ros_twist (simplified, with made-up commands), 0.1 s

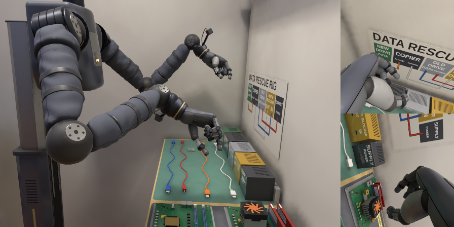R 504 -244 194, 35 -52 -78, 90 41 13, 19, tips 15 23 124, 16 71 125, 6 44 74, -10 40 66, -21 39 59. L 642 202 372, 24 -60 -76, -88 -47 9, 21, tips 15 -22 125, 16 -72 126, 6 -44 75, -10 -40 66, -21 -39 60. Base. Camera 341 -974 466, 5 97 -22, 100 -4 2

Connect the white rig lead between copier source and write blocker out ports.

right_twist: {linear: {x: 0.053, y: 0.059, z: -0.053}, angular: {x: 0.05, y: -0.12, z: -0.15}}
right_gripper: {position: 0.014}
right_thumb: {thumb_x: 0.000, thumb_y: 0.012, thumb_z: -0.010}
right_index: {index_x: 0.010, index_y: -0.032, index_z: -0.010}
right_middle: {middle_x: 0.002, middle_y: 0.006, middle_z: -0.017}
right_ring: {ring_x: 0.000, ring_y: 0.000, ring_z: 0.000}
right_little: {little_x: 0.000, little_y: 0.000, little_z: 0.000}
left_twist: {linear: {x: 0.002, y: 0.076, z: -0.139}, angular: {x: 0.42, y: 0.17, z: -0.53}}
left_gripper: {position: 0.013}
left_thumb: {thumb_x: -0.010, thumb_y: 0.062, thumb_z: 0.020}
left_index: {index_x: -0.020, index_y: -0.115, index_z: 0.030}
left_middle: {middle_x: 0.000, middle_y: 0.000, middle_z: 0.010}
left_ring: {ring_x: 0.000, ring_y: 0.000, ring_z: 0.010}
left_little: {little_x: 0.000, little_y: 0.010, little_z: 0.010}
cmd_vel: {linear: {x: 0.000, y: 0.000}, angular: {z: 0.00}}
